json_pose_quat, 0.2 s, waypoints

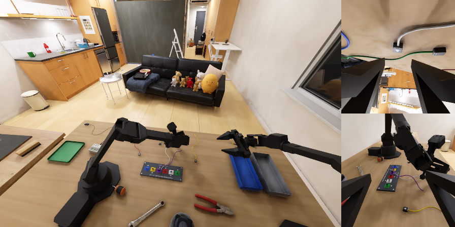R 338 -122 194, -30 94 -15, 95 31 2, 66. L 417 188 38, 43 63 -65, -83 56 0, 32. Camera -78 25 681, 75 22 -62, 29 -96 0
{"right": {"position": [0.338, -0.122, 0.194], "rotation": [0.522, -0.442, -0.617, -0.389], "gripper": 0.066}, "left": {"position": [0.417, 0.188, 0.038], "rotation": [0.370, -0.425, 0.802, 0.197], "gripper": 0.032}}

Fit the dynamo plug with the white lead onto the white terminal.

{"right": {"position": [0.338, -0.122, 0.195]}, "left": {"position": [0.422, 0.192, 0.030], "rotation": [0.371, -0.427, 0.801, 0.197]}}
